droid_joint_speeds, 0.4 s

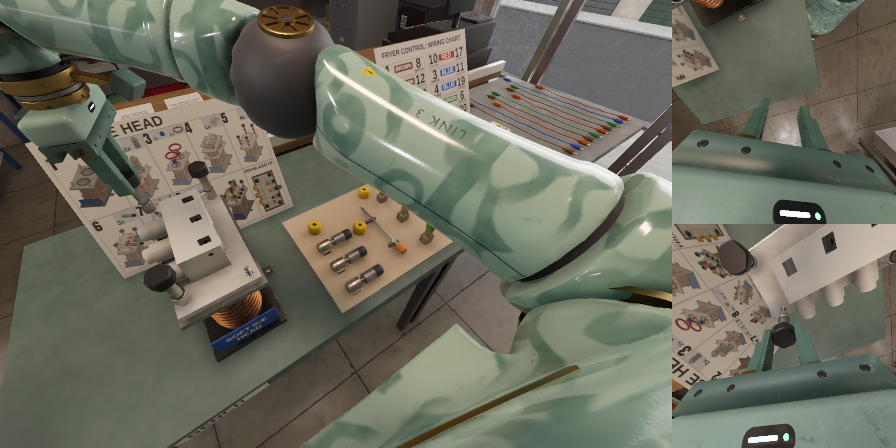R joints 112 -15 -92 34 -120 120 112, 575 61 264, 1 0 -100, -97 25 -1, 29. L joints 143 58 -109 115 -103 121 -108, 403 275 330, 0 0 -100, -85 52 0, 40. Torso joints 291. Base. Camera 150 -42 516, 54 -35 -76, -54 -84 0

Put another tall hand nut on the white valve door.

[-0.04, 0.09, 0.02, 0.15, 0.00, -0.04, 0.08, 0.83, 0.00, 0.00, 0.00, 0.00, 0.00, 0.00, 0.00, 0.63, 0.000, 0.000, 0.000, 0.000]
